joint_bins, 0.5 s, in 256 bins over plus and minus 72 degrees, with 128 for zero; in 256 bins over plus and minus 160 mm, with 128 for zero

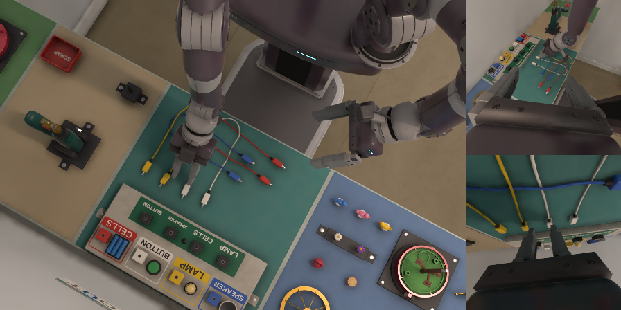R joints -25 36 84 55 23 -36 -4, 450 -64 43, 64 5 -77, -8 100 -1, 30. L joints 47 11 37 136 78 54 -19, 287 174 298, 43 -69 -58, -90 -39 -21, 94. Torso joints 823. Base. Camera 606 147 1385, -19 -10 -98, -48 87 1

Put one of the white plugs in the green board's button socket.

125 133 126 124 128 128 129 82 128 128 128 128 128 128 128 255 128 128 128 128
